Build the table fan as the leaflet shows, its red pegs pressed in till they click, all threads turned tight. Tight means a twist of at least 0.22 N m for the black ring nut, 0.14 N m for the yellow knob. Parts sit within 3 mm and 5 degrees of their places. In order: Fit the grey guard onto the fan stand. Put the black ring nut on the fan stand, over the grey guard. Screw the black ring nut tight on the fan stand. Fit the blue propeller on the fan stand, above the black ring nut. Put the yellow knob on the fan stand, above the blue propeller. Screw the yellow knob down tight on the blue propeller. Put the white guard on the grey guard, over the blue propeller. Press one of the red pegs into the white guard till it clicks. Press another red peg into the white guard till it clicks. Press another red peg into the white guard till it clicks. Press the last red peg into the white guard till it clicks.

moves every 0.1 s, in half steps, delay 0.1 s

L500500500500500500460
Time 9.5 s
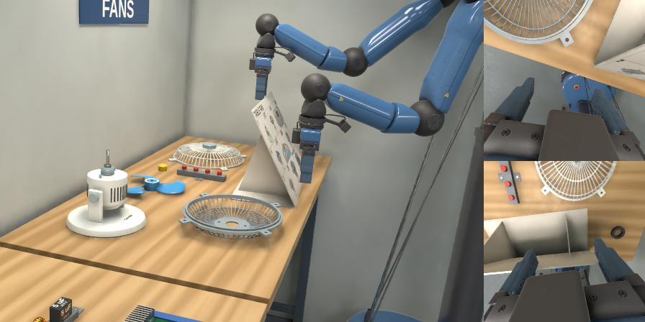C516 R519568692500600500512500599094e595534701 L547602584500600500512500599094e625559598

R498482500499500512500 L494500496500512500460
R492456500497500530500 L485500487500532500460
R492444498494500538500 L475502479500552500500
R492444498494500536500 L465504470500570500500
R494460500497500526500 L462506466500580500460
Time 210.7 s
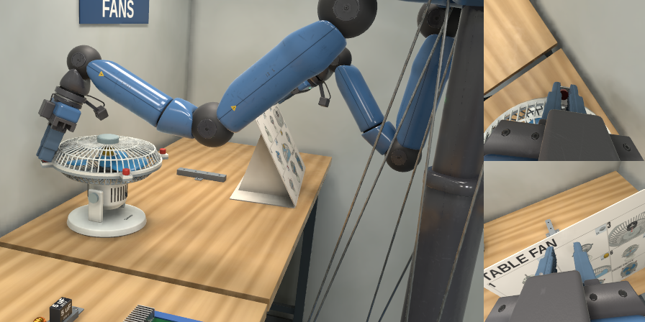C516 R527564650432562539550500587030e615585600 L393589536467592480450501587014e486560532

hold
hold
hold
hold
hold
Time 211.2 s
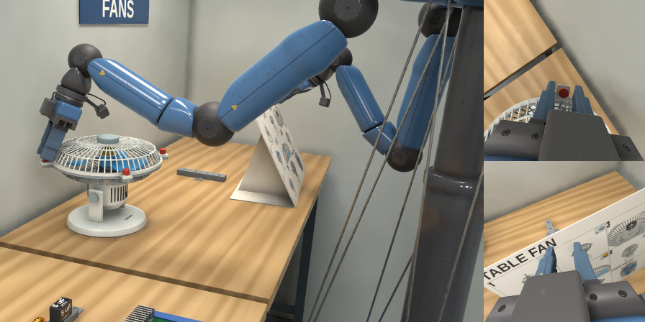C516 R528564650432562539550500587030e615585600 L393588537467592480450501587030e486560532

hold
hold
L501500497
hold
L500500500
hold
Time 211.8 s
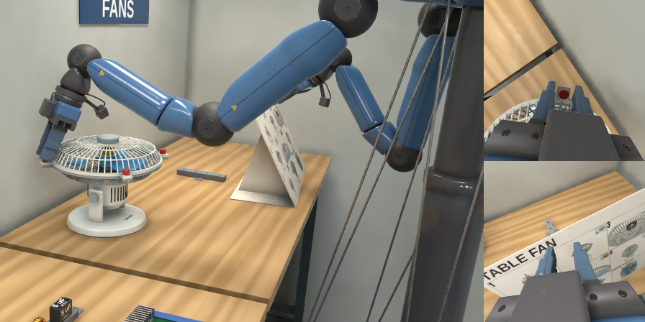C516 R528564650432562539550500587030e615585600 L393588536467592480450501587030e486560532

hold
L501470497501500502500
L500440486502498506500
L498426451503494525500
L497422417504490541540
L497418400507488549540
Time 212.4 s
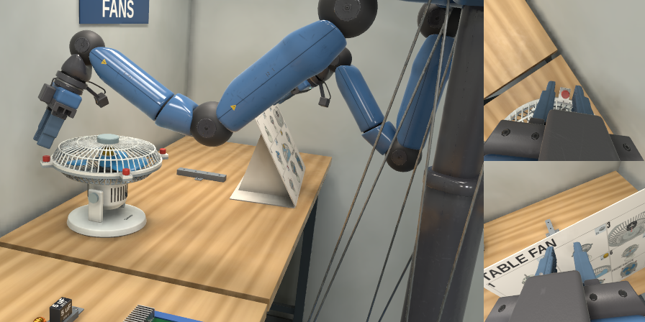C516 R527564650432562539550500587030e615585600 L392577532459589480448495586030e487561530

L498416395509488552540
L498418397509488552540
L498422405508490548540
L500436425507492539540
L501456448505496528528
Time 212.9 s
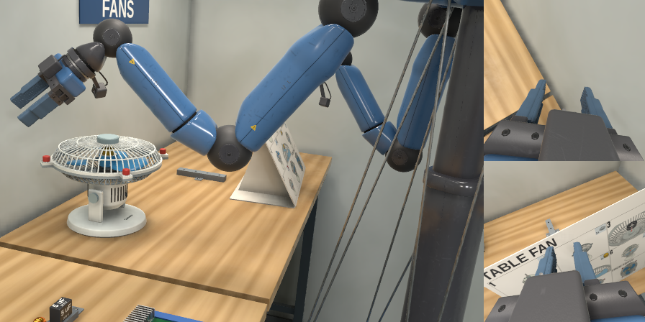C516 R528564650432562539550500587030e615585600 L392555504425563480449464578066e497570517

L499478474503498515500
L499494491
hold
hold
hold
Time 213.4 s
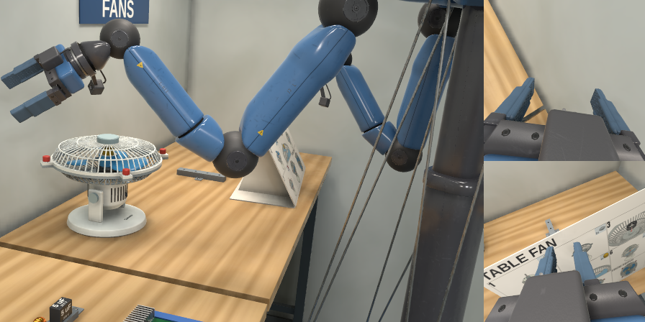C516 R528564650432562539550500587030e615585600 L392549497418553480453455576094e499571514

hold
hold
hold
hold
hold
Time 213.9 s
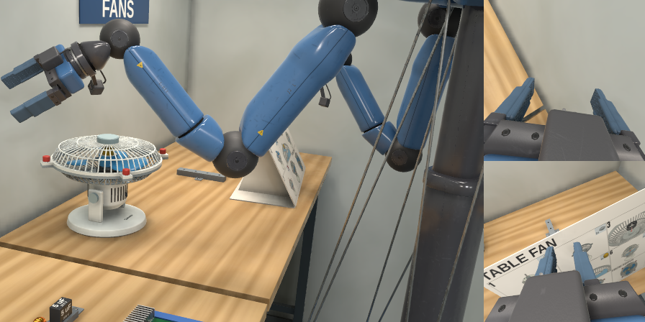C516 R528564650432562539550500587030e615585600 L392549497418553480453455576094e499571514

hold
hold
hold
hold
hold
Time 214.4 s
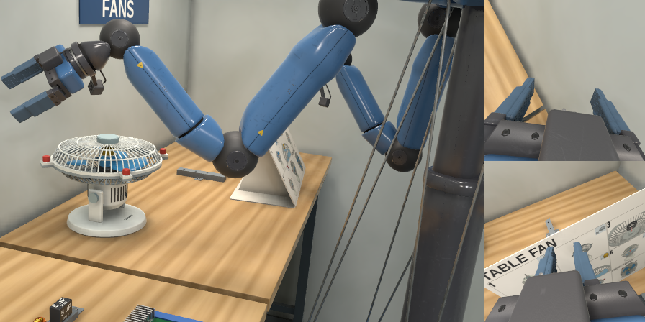C516 R528564650432562539550500587030e615585600 L392549497418553480453455576094e499571514

done
